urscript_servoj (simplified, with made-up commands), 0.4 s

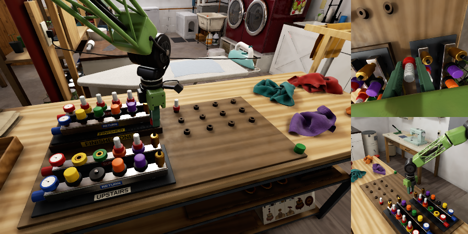R joints -3 33 96 1 51 -137, 858 45 984, -1 1 -100, -64 -77 0, 29. Torso joints 552. Base. Camera 459 -259 1367, 71 40 -59, 49 -87 0
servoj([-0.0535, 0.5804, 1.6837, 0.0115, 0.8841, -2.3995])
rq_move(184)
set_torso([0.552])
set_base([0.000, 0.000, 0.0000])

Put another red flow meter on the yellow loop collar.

servoj([-0.1403, 0.4762, 1.8439, 0.0157, 0.8361, -2.5782])
rq_move(208)
set_base([0.000, 0.000, 0.0002])
